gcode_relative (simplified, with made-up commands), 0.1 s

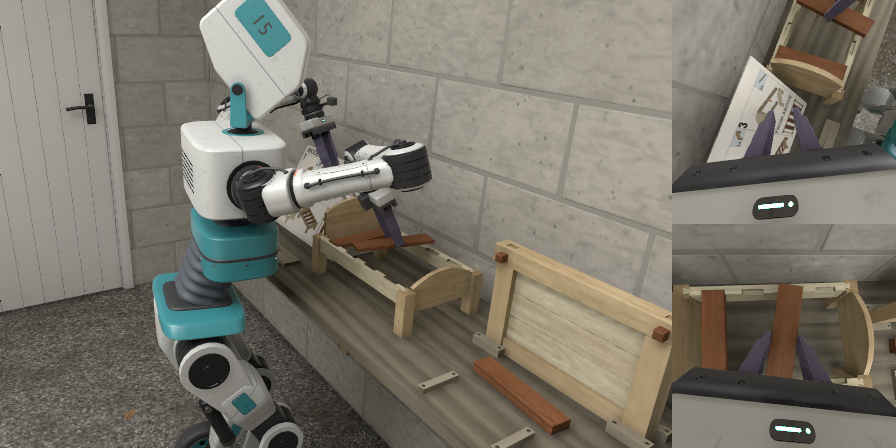R 449 -114 167, 44 -2 -90, -3 -100 1, 47. L 405 223 268, 27 -32 -91, -78 -62 -1, 34. Base. Camera -247 -1327 731, 37 86 -36, 92 -38 4

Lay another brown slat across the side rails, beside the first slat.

T1 G91 G1 X0.6 Y13.6 Z-4.6 A-0.2 B-0.4 C2.7 S36.9
